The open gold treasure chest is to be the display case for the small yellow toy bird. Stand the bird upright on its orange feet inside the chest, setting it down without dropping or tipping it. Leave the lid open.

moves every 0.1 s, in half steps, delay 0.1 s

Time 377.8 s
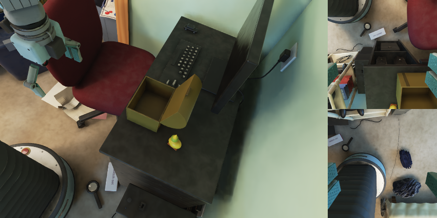C561 R432627186500600500459500409120e380589209 L448612330500600500541500591120e413577373

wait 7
L506500497499504496460
L514500496501510490460
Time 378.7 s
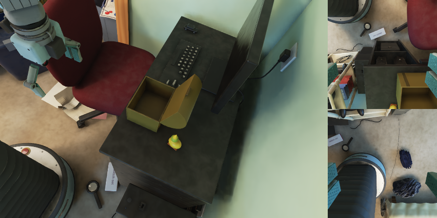C561 R432627186500600500459500409120e380589209 L449612330500600500541500591120e413577373

L521502491502518484460
L529502488503524477460
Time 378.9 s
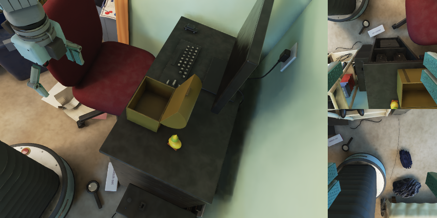C561 R432627186500600500459500409120e380589209 L450612330504600500545498589103e412577373

L534502485502528473460
L538502484504528473479
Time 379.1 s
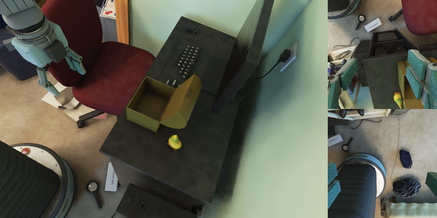C561 R432627186500600500459500409120e380589209 L454613329512599500553493585066e412580371

L540500484506530473500
L542498482509530475500
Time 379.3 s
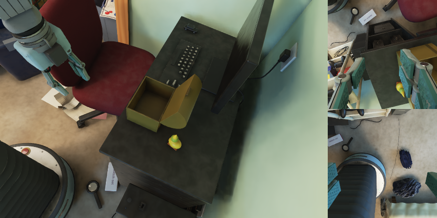C561 R432627186500600500459500409120e380589209 L458613327521598500560487579052e411582370

L544498480511530476500
L545496477513530476500
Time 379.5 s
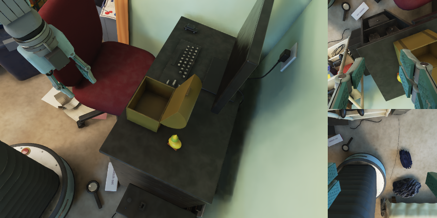C561 R432627186500600500459500409120e380589209 L462613325529596500567479571052e410585366

L547494477517530477500
L547492477519530479500
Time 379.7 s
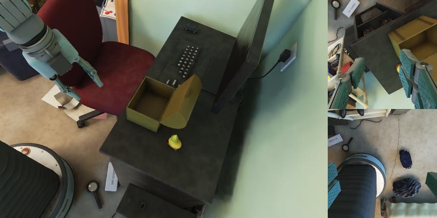C561 R432627186500600500459500409120e380589209 L467612323536593501572471563052e410589361

L547490477520530483500
L549488475522530485500
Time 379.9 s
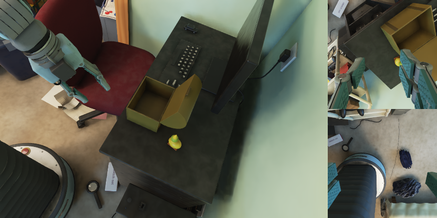C561 R432627186500600500459500409120e380589209 L471612321542591503577463552052e410592354

L549486475525530488500
L549484473527530492500
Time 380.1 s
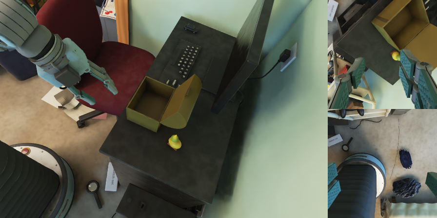C561 R432627186500600500459500409120e380589209 L477611318546589505580456541052e412595347

L549482473529528494500
L545482473530526496500
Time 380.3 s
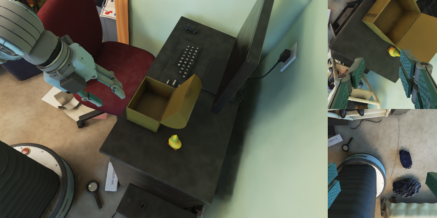C561 R432627186500600500459500409120e380589209 L482609315548587508583451527052e414596339

L543480474530526500500
L544480471531526502500
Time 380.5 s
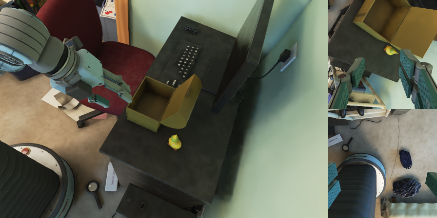C561 R432627186500600500459500409120e380589209 L486607313550586513585449514052e416596331

L542480472531526502500
L541478474531524504500
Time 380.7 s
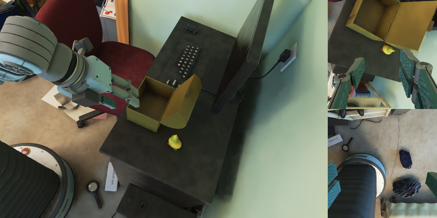C561 R432627186500600500459500409120e380589209 L491605310550585517586450501052e420594323

L539478474533524505500
L539476474533524505500
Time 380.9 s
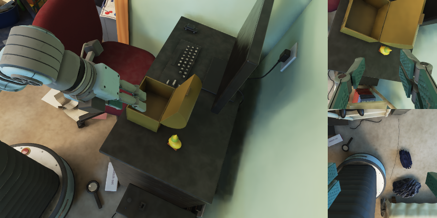C561 R432627186500600500459500409120e380589209 L495603308549584522587452489052e422592317

L537476475533524505500
L535478475531522506500
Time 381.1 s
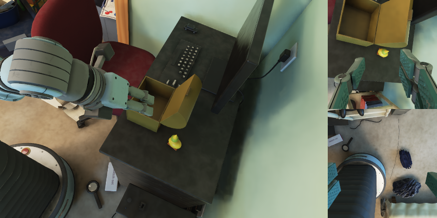C561 R432627186500600500459500409120e380589209 L499601305549582528587457476052e425589310

L535478477531522508500
L535476477531522506500
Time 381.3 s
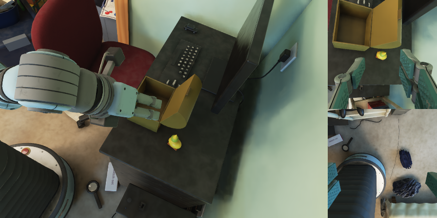C561 R432627186500600500459500409120e380589209 L503599303549580534586463465052e427585305

L535476477533522505500
L535478477533522505500
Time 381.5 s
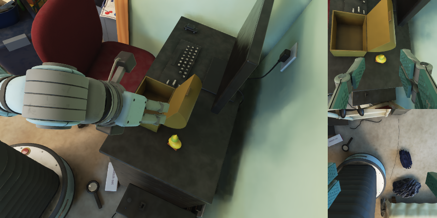C561 R432627186500600500459500409120e380589209 L506597301549578539584470455052e429582301

L533478475533522507500
L531478475533520505500
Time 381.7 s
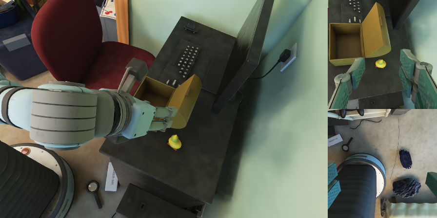C561 R432627186500600500459500409120e380589209 L510595298550574544581478446052e431578297

L531478477533520505500
L531480479531518504500
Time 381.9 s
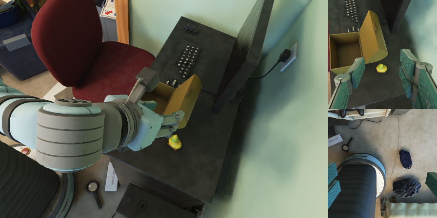C561 R432627186500600500459500409120e380589209 L513593296551570550578487438052e433574294

L524484484525514503500
L516488488518512501500
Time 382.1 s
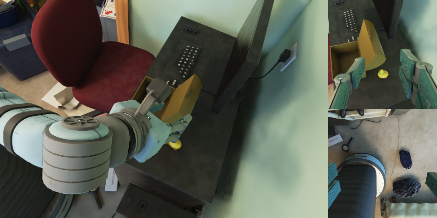C561 R432627186500600500459500409120e380589209 L516591294553565554574496433052e435569291

hold
hold
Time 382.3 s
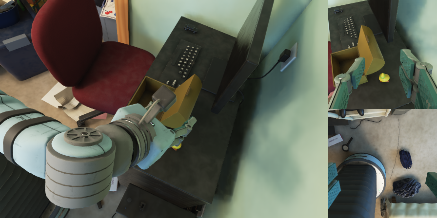C561 R432627186500600500459500409120e380589209 L518590293554562556572501430052e435567290

L500500500
hold
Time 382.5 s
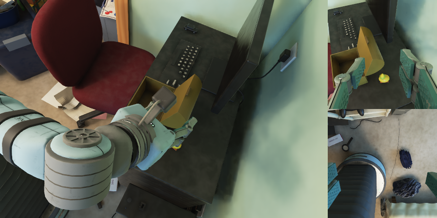C561 R432627186500600500459500409120e380589209 L518590293555562556572500430052e435567290

hold
hold
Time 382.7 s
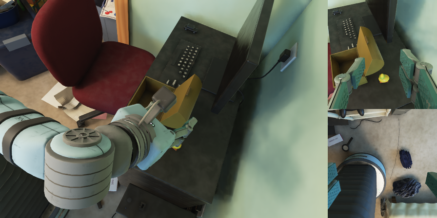C561 R432627186500600500459500409120e380589209 L518590293555562556571500430052e435567290

R500504500 L500506500
R500514500e500516500 L500514500e500516500
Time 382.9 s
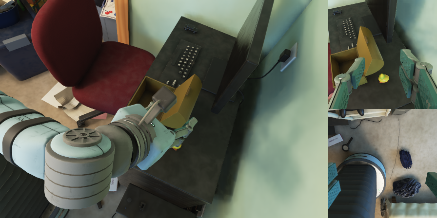C561 R432627186500600500459500409120e380589209 L518590293555562556571500430052e435567290

R498526500e500530500 L500526500e500530500
R498538500e500542500 L500538500e500542500
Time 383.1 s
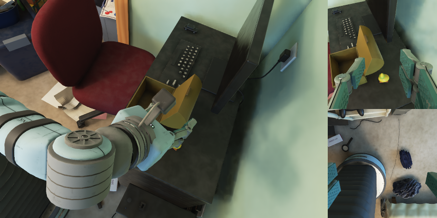C561 R432629186500600500459500409120e380589209 L518592293555562556571500430052e435567290

R500546500e500544500 L500544500e500544500
R500554500e498546500 L500554500e498548500
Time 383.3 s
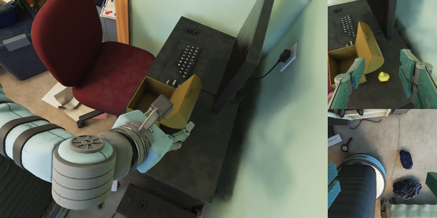C561 R432634186500600500459500409120e380594209 L518596293555562556571500430052e435572290

R500552500e498546500 L500552500e498548500
R500544500e500544500 L500544500e500544500
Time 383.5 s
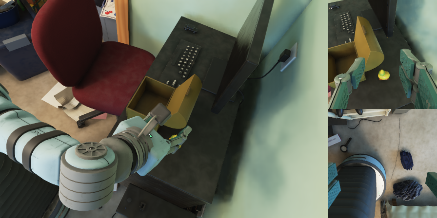C561 R432640186500600500459500409120e380598209 L518602293555562556571500430052e435577290

R500542500e500544500 L500540500e500544500
R500542500e500544500 L500542500e500546500
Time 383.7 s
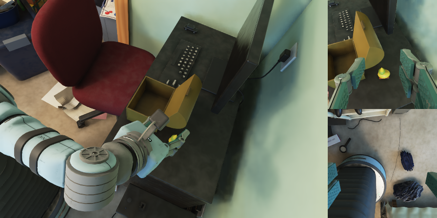C561 R432644186500600500459500409120e380603209 L518606293555562556571500430052e435581290

R500544500e500544500 L500544500e500546500
R500546500e500546500 L500546500e498546500
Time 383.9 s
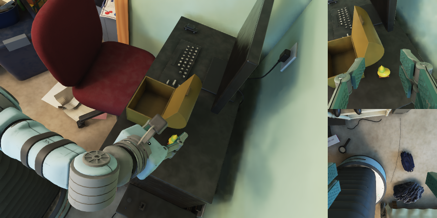C561 R432649186500600500459500409120e380608209 L518611293555562556571500430052e435586290

R500544500e500544500 L500544500e500546500
R500544500e500546500 L498546500e500546500
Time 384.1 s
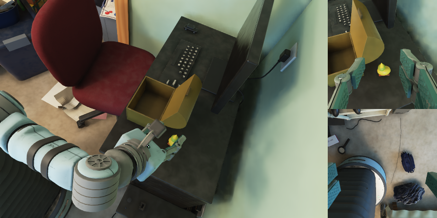C561 R432654186500600500459500409120e380612209 L518616293555562556571500430052e435591290

R500544500e500544500 L498544500e498546500
R500542500e500544500 L500542500e500544500
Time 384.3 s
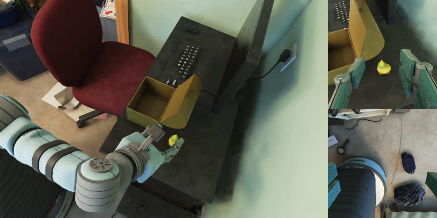C561 R432658186500600500459500409120e380617209 L518621293555562556571500430052e435595290

R500544500e500544500 L500542500e500544500
R500544500e500544500 L500544500e500544500
